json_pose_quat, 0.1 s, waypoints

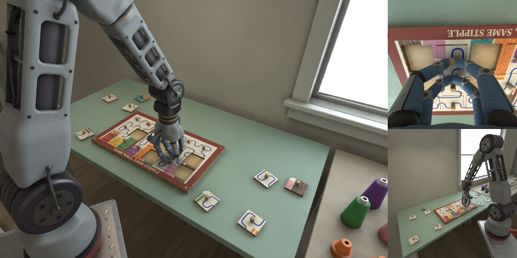R 476 -332 36, 0 1 -100, 83 56 1, 7, tips 18 -11 147, 18 11 147, -18 6 145, -18 -6 145. Base. Camera -123 -160 604, 74 -32 -59, -39 -92 1
{"arm": {"position": [0.476, -0.332, 0.036], "rotation": [0.000, 0.469, 0.883, 0.003], "gripper": 0.007, "thumb": [0.018, -0.011, 0.147], "index": [0.018, 0.011, 0.147], "middle": [-0.018, 0.006, 0.145], "ring": [-0.018, -0.006, 0.145]}, "base": [0.000, 0.000, 0.000]}

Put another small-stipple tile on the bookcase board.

{"arm": {"gripper": 0.000, "thumb": [0.018, -0.012, 0.147], "index": [0.018, 0.012, 0.147], "ring": [-0.018, -0.007, 0.145]}, "base": [0.000, 0.000, 0.001]}
